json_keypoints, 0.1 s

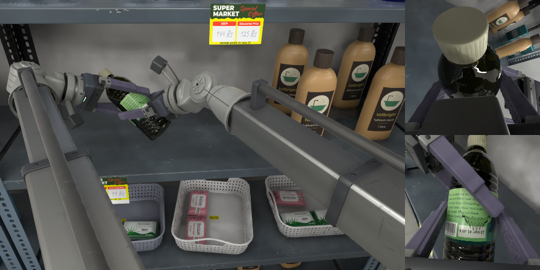R 865 326 159, 60 66 -45, 78 -62 12, 72. L 877 324 166, 37 -83 -42, -24 -52 82, 69. Camera 188 246 531, 82 -10 -56, -11 -99 2
{"right": {"points": [793.5, 246.4, 212.5, 829.5, 354.6, 153.2, 901.1, 297.6, 164.3]}, "left": {"points": [832.7, 423.5, 215.8, 866.0, 300.7, 202.3, 887.6, 346.7, 129.5]}}

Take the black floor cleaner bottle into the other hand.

{"right": {"points": [792.9, 246.5, 212.7, 825.8, 357.0, 152.7, 903.5, 295.1, 164.7]}, "left": {"points": [832.2, 423.4, 216.1, 866.2, 302.1, 200.5, 886.5, 344.7, 132.6]}}
